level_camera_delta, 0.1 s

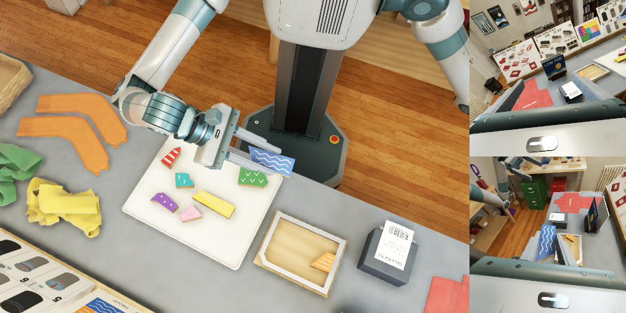R 46 768 356, 80 58 -13, -32 23 -92, 39. L 551 774 314, -57 33 -75, -74 19 65, 128. Base. Camera 1115, -4 90 43, 100 4 0

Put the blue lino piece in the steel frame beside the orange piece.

R560511456506497497492 L500500500500500500500
